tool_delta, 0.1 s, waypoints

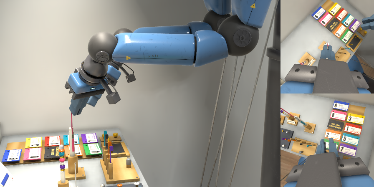R -159 355 1324, -47 81 -35, -59 0 80, 14. L -176 326 1136, -39 80 45, 75 0 66, 2. Base. Camera 531, 0 24 97, 100 0 0

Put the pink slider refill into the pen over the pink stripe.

R500501499500500501500 L486500520501500500498 B500500500
